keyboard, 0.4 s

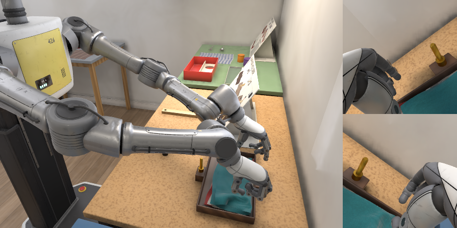R 210 566 495, 4 100 -1, 95 -4 -30, 14, tips 16 30 122, 18 72 124, 7 47 80, -11 43 71. L 266 566 678, 3 100 -1, -95 3 30, 62, tips 11 -6 135, 20 -101 137, 5 -68 123, -12 -49 108. Base. Camera 627, -1 50 87, 100 3 0

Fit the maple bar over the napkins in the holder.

R> x1 L> z41 thumb -1 2 0 index 3 -4 -1 middle 1 -16 1 ring 1 -28 1
